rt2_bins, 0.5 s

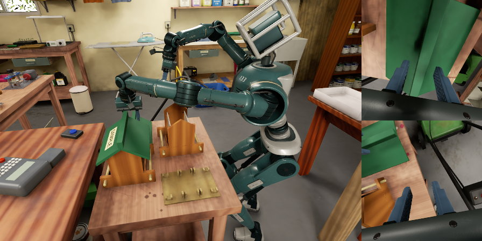R 509 27 220, 25 6 -97, 24 -97 0, 36. L 615 219 89, 5 -14 -99, 94 35 0, 44. Base. Camera 204 971 560, 20 -84 -50, -98 -21 -2

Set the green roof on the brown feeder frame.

0 128 128 128 128 128 128 172 127 127 120 130 128 128 153 128 128 128
